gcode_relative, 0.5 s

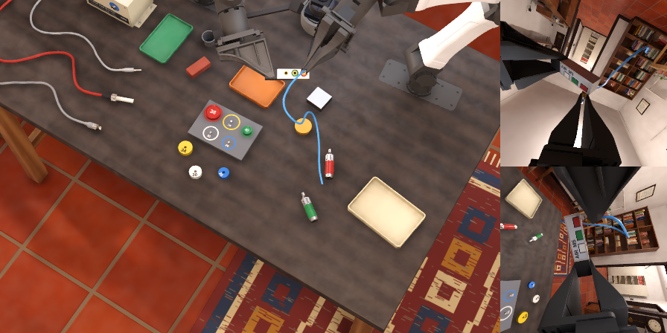R 367 37 324, 69 64 -34, 33 14 93, 21. L 338 104 353, 99 -17 -3, 16 96 -21, 8. Camera 1154 409 1799, -36 -19 -91, -45 89 -1

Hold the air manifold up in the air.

T1 G91 G1 X0.4 Y-0.3 Z0.0 A0.0 B0.0 C-0.2 S11.4
T2 G91 G1 X0.0 Y-0.5 Z-4.6 A0.8 B0.2 C-0.2 S0.0
